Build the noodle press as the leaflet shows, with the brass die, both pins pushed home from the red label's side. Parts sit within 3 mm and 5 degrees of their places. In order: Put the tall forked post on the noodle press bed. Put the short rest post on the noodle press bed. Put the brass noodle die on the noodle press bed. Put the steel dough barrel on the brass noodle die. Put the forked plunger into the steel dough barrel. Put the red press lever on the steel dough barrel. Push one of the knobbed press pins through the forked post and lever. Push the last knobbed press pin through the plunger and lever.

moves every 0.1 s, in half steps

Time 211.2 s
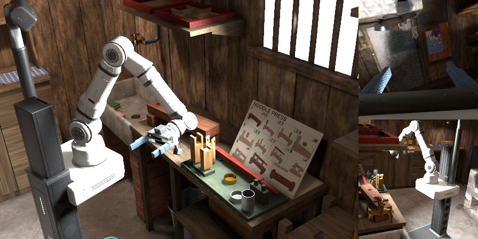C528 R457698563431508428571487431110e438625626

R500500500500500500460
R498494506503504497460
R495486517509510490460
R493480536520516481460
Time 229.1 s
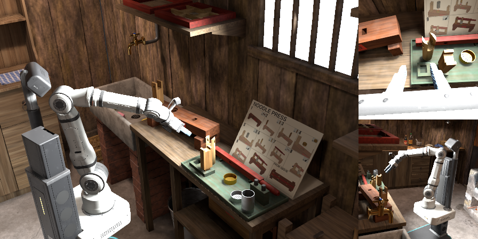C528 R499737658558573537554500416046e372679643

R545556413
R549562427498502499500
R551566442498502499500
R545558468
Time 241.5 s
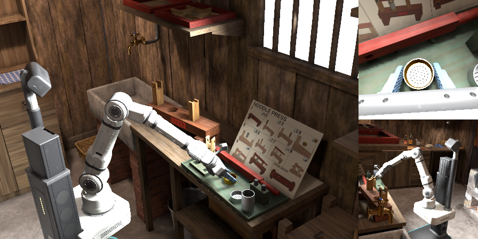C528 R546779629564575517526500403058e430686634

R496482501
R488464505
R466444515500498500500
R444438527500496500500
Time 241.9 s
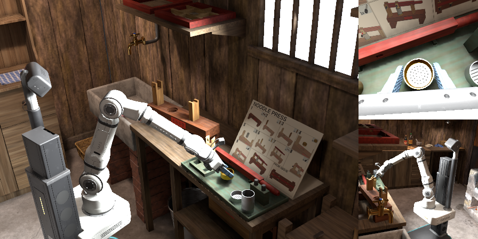C528 R541771632564575518526500404058e425684636

R424438535500494500500
R415444539500490500500
R412450542500488500500
R410452548500486500500
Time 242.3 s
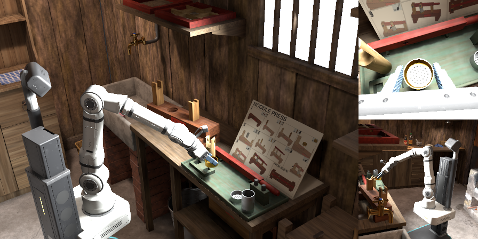C528 R524760640563575522533500406058e405679640

R414456557500484500500
R419462567500484500500
R428466578500484500500
R436470587500484500500
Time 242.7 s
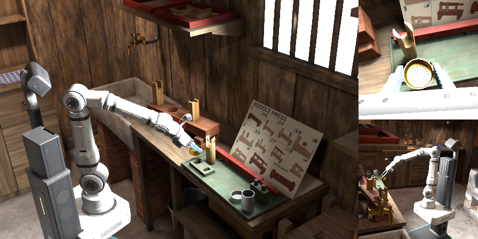C528 R508752655561574528543499410058e386678642

R444474594502484501500
R451478598502484501500
R458482602500484500500
R463484606500484500500
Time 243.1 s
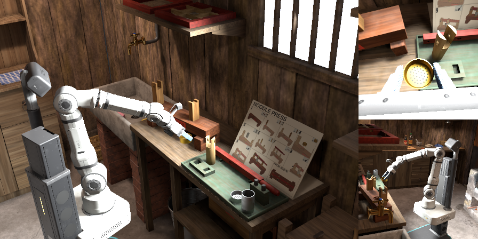C528 R498748675557574534553499415058e376679640

R467486609502484501500
R471488610502484501500
R477490610500482500500
R479492611500482500500
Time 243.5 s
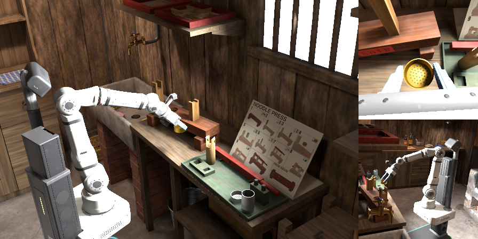C528 R492746698553575541562499422058e378678637

R481494611502484501500
R482494614502484501500
R484494614500484500500
R484494614500484500500
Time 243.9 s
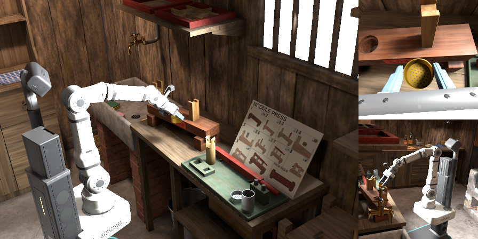C528 R488745721548575546570499429058e386678640

R483494612502484499500
R483496612502484499500
R483498612502486501500
R484502612500488500500
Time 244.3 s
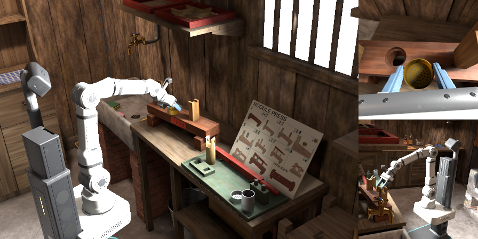C528 R484744743543575551577500436058e395678647

R487506605500492500500
R487510592
R490514566502498501500
R494516540
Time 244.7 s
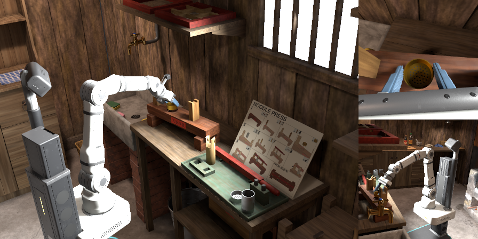C528 R482746759541575552579499438058e402680657

R499512516
hold
hold
hold
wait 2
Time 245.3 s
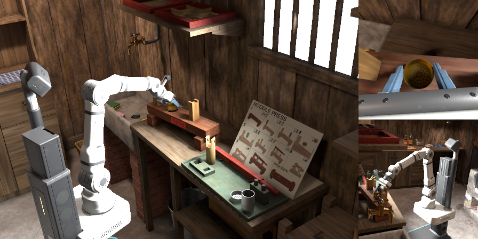C528 R482748761541574553579500439058e403680659

R499502502501500498500
R499506502
R499510502
R500512500
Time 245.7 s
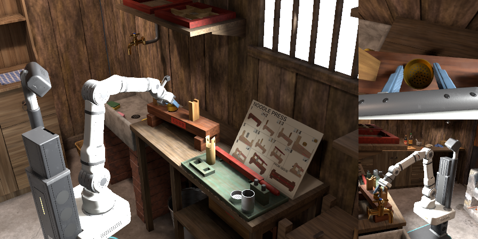C528 R482750762542574553579499439058e403680660

R500512500
R500510500
R500510500
R500510500
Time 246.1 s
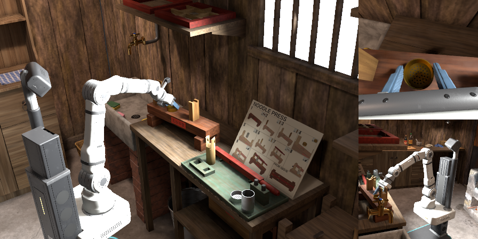C528 R482752762542574553579499439058e404680660

R500510500
hold
hold
R499502498500500500515
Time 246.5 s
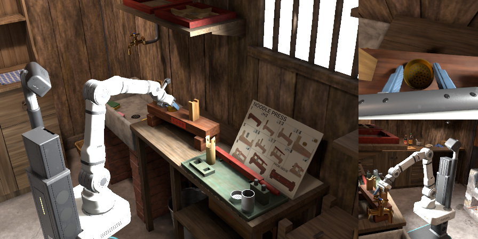C528 R482753762542574553579500439058e404680660

hold
R500500500
hold
hold
hold
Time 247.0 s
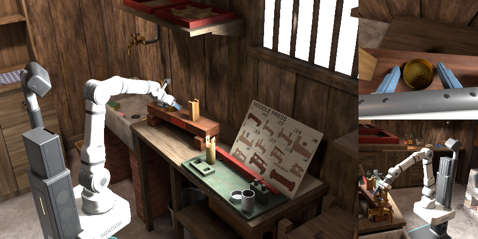C528 R482753762542574553579500439073e404680660

R494488492
R487476481
R482466471
R484466464
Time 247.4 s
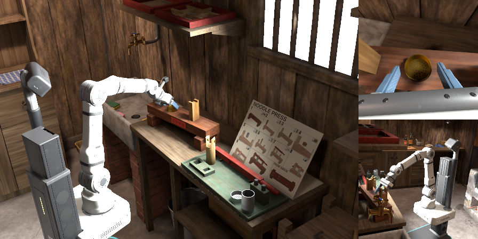C528 R479748758542574553579500439073e401679657

R496472444500502500500
R509482421
R523492405500506500500
R531498399500510500500
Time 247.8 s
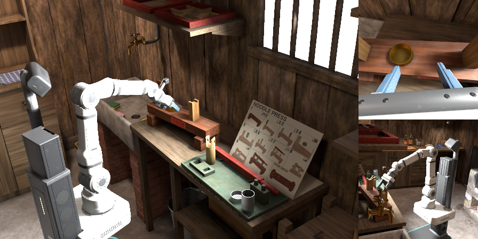C528 R482745741543574552577500436073e394678647

R536502396500514500500
R538504395500516500500
R539506393500518500500
R541506393500520500500
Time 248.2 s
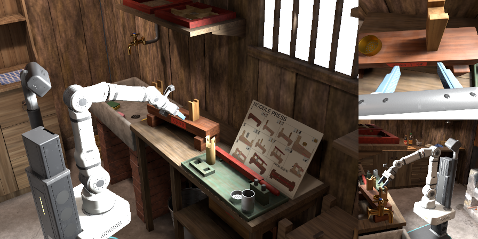C528 R489746722548573548570500429073e388678641

R541508393500520500500
R540508395500520500500
R540508395500520500500
R543508394498520499500
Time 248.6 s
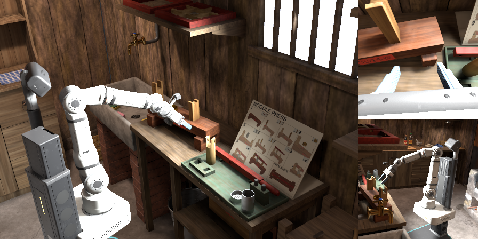C528 R497747700554573542560501420073e383678639

R543508394499520498500
R543508394499518498500
R541508393500520500500
R541510393500520500500
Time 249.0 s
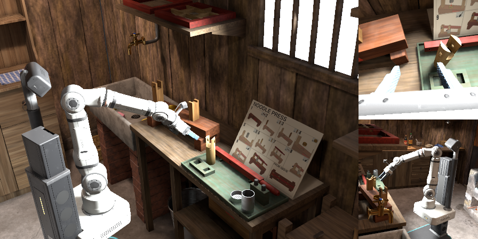C528 R507749675560573533547501412073e383678641

R543510394500520500500
R543508392498520499500
R543508394498520499500
R541508393499520498500
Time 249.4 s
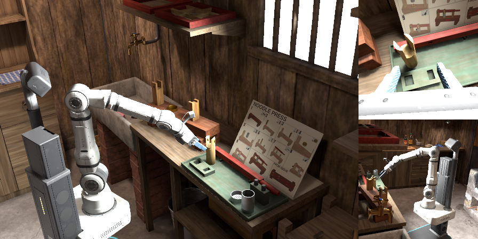C528 R514751655564572525536500407073e388678642

R541510393501520498500
R541508393500520500500
R541508393500520500500
R541508393498520499500
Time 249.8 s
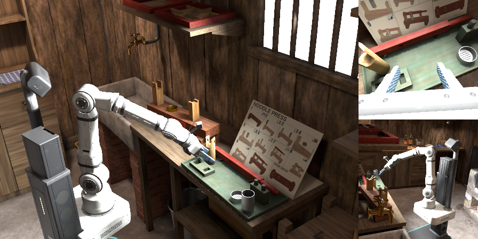C528 R523753630568572515521501402073e397678641

R541508393499520498500
R541508393499518498500
R541508393500518500500
R541510393500518500500
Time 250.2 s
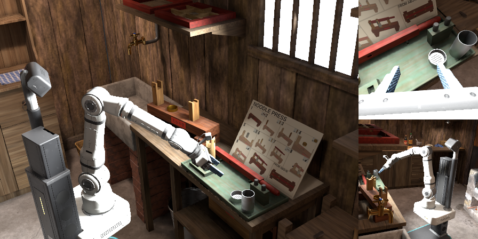C528 R531754610569572507510500401073e408679636

R540510395499518498500
R542510396499516498500
R543514400500510500500
R545518409500506500500
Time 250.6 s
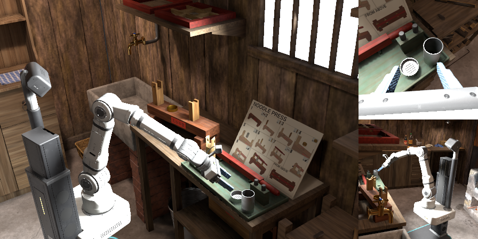C528 R541757586570571500500501400073e420683627

R539518434
R529516461
R516510482
hold
